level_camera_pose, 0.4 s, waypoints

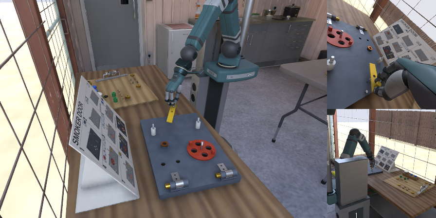R 53 475 808, 0 100 0, -68 0 -73, 6, tips 15 33 124, 25 56 126, 7 54 125. Base. Camera 581, 1 53 85, 100 -1 0
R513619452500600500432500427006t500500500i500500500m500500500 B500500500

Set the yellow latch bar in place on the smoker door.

R513621452500600500432500427000t502509498i498493498m500497499
